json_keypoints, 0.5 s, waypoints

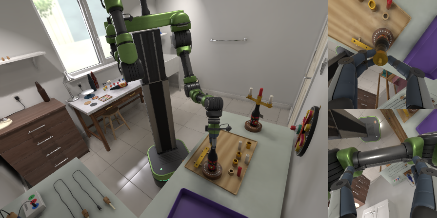R 272 -200 1548, 0 0 -100, 100 0 0, 126, tips 0 -75 146, 12 74 147, -12 74 147. L 674 135 1012, -2 3 -100, 88 -47 -3, 21, tips 0 17 142, 12 -22 145, -12 -21 145. Base. Camera 1209 -219 1662, -83 17 -53, 28 95 -13
{"right": {"points": [272.7, -200.4, 1668.0, 199.4, -200.3, 1548.1, 345.5, -200.3, 1547.9], "thumb": [0.0, -74.8, 145.6], "index": [11.5, 73.6, 146.7], "middle": [-11.5, 73.6, 146.7]}, "left": {"points": [676.8, 131.5, 1131.6, 692.6, 124.9, 1011.1, 656.3, 144.4, 1012.3], "thumb": [0.0, 17.1, 142.3], "index": [11.5, -21.9, 145.4], "middle": [-11.5, -20.6, 145.2]}, "base": [0.0, 0.0, 0.000]}

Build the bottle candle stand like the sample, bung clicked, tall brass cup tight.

{"right": {"points": [276.8, -199.1, 1667.8, 203.5, -199.1, 1547.9, 349.6, -199.1, 1547.6]}, "left": {"points": [677.2, 133.2, 1139.4, 685.5, 129.7, 1019.0, 661.5, 142.6, 1020.0], "thumb": [0.0, -1.9, 135.2], "index": [11.5, -1.6, 139.0], "middle": [-11.5, -1.0, 139.1]}, "base": [0.0, 0.5, 0.000]}
